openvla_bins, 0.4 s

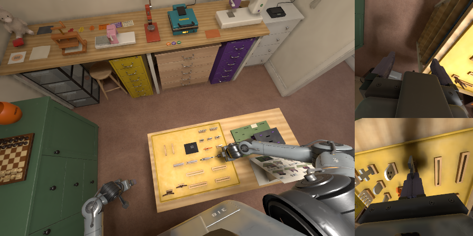R 327 262 931, 0 36 93, 20 91 -35, 5. L -308 415 797, 0 36 93, 89 -42 16, 93. Base. Head -23 69. Camera 1051, 0 -36 -93

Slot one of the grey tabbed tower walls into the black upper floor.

149 102 76 128 128 128 0 128 128 128 128 128 128 254 128 128 128 128 128
